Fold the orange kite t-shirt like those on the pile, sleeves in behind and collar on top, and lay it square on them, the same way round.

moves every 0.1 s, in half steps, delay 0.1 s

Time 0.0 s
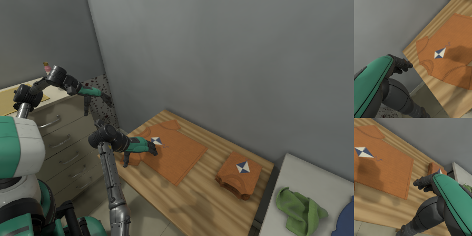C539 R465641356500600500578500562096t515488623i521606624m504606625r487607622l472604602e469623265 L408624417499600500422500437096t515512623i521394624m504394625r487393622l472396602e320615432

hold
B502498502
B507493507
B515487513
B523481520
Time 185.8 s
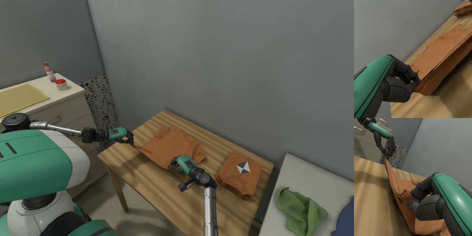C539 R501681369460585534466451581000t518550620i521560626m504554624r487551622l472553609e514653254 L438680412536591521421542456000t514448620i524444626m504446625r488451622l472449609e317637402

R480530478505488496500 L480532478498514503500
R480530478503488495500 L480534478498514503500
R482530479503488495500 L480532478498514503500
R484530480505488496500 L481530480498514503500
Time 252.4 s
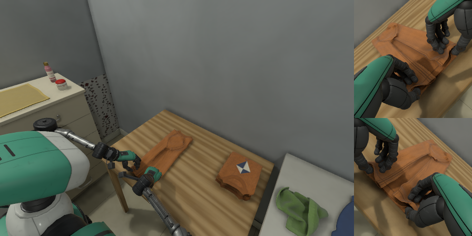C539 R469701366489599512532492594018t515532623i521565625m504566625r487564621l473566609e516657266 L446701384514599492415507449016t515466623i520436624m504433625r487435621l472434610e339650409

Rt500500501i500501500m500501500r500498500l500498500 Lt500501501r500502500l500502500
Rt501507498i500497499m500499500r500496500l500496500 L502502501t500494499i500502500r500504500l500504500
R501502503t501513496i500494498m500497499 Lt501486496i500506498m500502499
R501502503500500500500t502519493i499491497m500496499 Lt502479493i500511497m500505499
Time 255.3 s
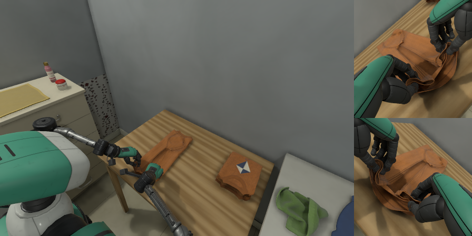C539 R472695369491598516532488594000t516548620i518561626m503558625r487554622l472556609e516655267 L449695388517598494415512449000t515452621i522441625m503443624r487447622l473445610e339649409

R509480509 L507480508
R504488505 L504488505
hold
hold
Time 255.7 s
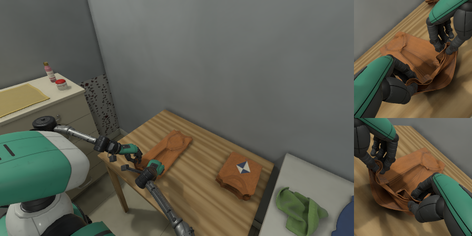C539 R473692371491598516532488594000t516548620i518561626m503558625r487554622l472556609e516653268 L450692389517598494415512449000t515452621i521441626m503443624r487447622l473445610e340648410

hold
hold
R501500498
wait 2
R510484510 L509484512
R520468522503502499500 L518466521
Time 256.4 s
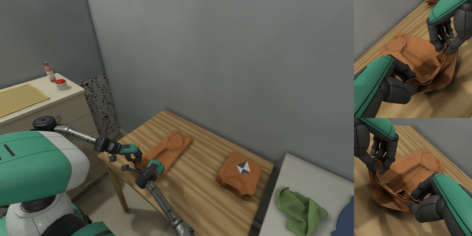C539 R473692370490598515532488594000t516548620i518561626m503558625r487554622l472556609e516653268 L450692389517598494415512449000t515452621i521441626m503443624r487447622l473445610e340647410

R524460527 L521460528501500498500e514478503
R522462526 L521462528501498498500
R520462525 L522462526
R522462526501502498500 L522462526
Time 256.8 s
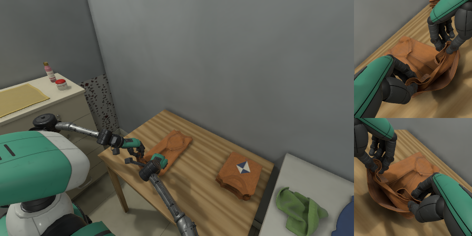C539 R477685376491598517533487594000t516548620i518561626m503558625r487554622l472556609e517651271 L454685395518598495415513449000t515452621i521441626m503443624r487447622l473445610e342644410

R522464526503502499500 L521464528501498498500
R522464526 L521464528
R522464526500502500500 L520466525
R522466526 L522464526
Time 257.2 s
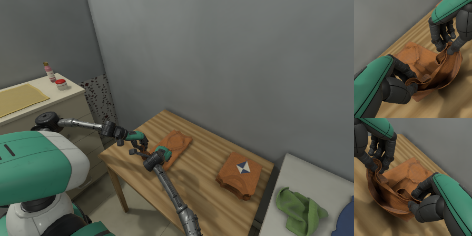C539 R482678381491598518534486593000t516548620i518561626m503558625r487554622l472556609e517649275 L459677400519598495416513448000t515452621i521441626m503443624r487447622l473445610e346642411

R522468526497502501500e499480522 L522466526499498502500
R522466526 L522468526
R522466526 L522466526
R522468526499500502500 L521468528499500502500
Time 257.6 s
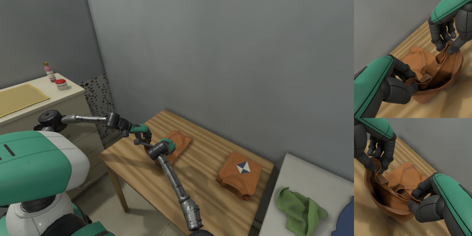C539 R488670388491598516535488593000t516548620i518561626m503558625r487554622l472556609e516645281 L464669407518598494416512447000t515452621i521441626m503443624r487447622l473445610e352639412

R522468526497502501500 L521468528499498502500
R520470525 L520472525499498502500
R512482516 L512482516
L504492505
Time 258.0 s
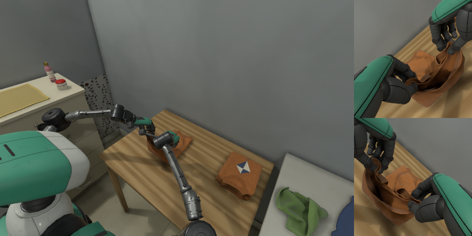C539 R492664393491598515536489593000t516548620i518561626m503558625r487554622l472556609e515643286 L468663412516598494416510446000t515452621i521441626m503443624r487447622l473445610e357637412

hold
hold
hold
B503500500
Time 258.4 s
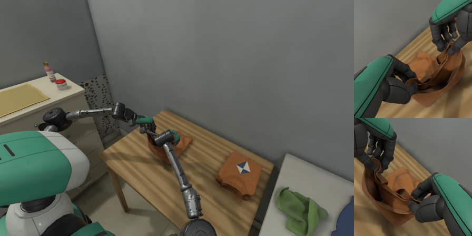C539 R492663393491598515536489593000t516548620i518561626m503558625r487554622l472556609e515643286 L468663413516598494417511446000t515452621i521441626m503443624r487447622l473445610e357637412

B508501500
B516501500
B522501499
B528501499
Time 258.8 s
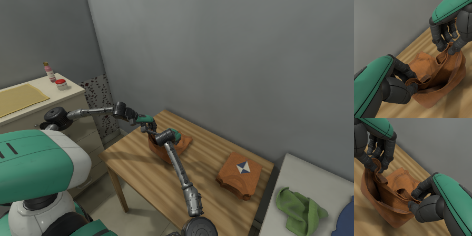C539 R495663397491598515536489593000t516548620i518561626m503558625r487554622l472556609e519643291 L471663416517598494417511446000t515452621i521441626m503443624r487447622l473445610e360637417

R503502502499500502500 B531502500
R500498500 B532502500
B531502499
R498498499 B528502499
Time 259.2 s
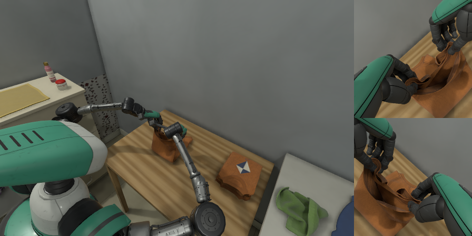C539 R503664408490598515536490593000t516548620i518561626m503558625r487554622l472556609e527643302 L479663427516598494416511446000t515452621i521441626m503443624r487447622l473445610e368637428

B523502500
B517501500
B511500500
hold
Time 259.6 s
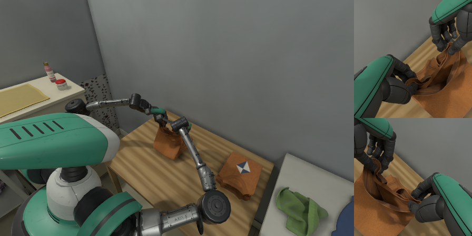C539 R508664415490598515536490593000t516548620i518561626m503558625r487554622l472556609e531643308 L485663435516598494416510446000t515452621i521441626m503443624r487447622l473445610e373637434

hold
hold
hold
hold
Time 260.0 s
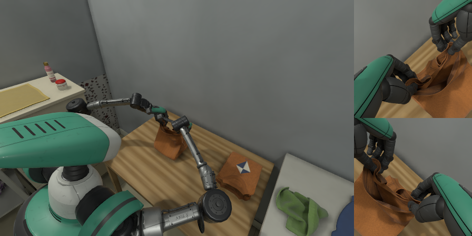C539 R508663415491598515536489593000t516548620i518561626m503558625r487554622l472556609e531643308 L485663434517598494416511446000t515452621i521441626m503443624r487447622l473445610e373637434

hold
hold
hold
R509508512496500503500 L511508513497500505500
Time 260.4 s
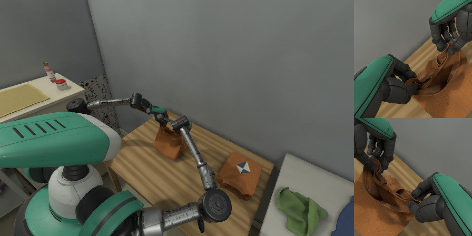C539 R509664415490598515536490593000t516548620i518561626m503558625r487554622l472556609e531643308 L485663435516598494416511446000t515452621i521441626m503443624r487447622l473445610e373637434

R521518528491500504500 L522520526493498508500
R527526533487500507500 L528526532492498510500
R525524532487502507500 L527524533492498510500
R523522529488502505500 L525522530492498510500
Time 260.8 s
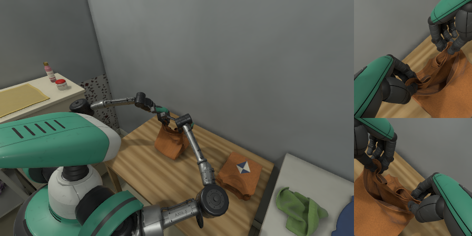C539 R513668421487599508537498593000t516548620i518561626m503558625r487554622l472556609e529643315 L489667440511599489416503445000t515452621i521441626m503443624r487447622l473445610e380638434

R521520528491500504500 L524522527492498510500
R519522527490500506500 L522524526492500510500
R519524524490502506500 L520524525494500510500
R517524523491502504500 L517524523495498509500
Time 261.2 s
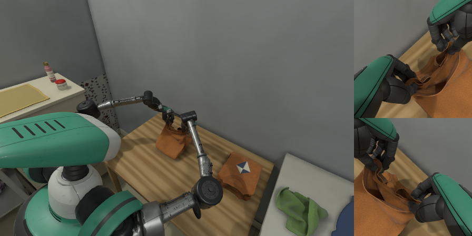C539 R517672426483599500537507593000t516548620i518561626m503558625r487554622l472556609e526644323 L494673445503598483417493445000t515452620i521441626m503443624r487447622l473445610e389639433

R516522520492500502500 L516522520496498507500
R514522519495500502500 L515524518497498505500
R514524519495502502500 L515524518497500505500
R514526519495502502500 L514524519497500505500
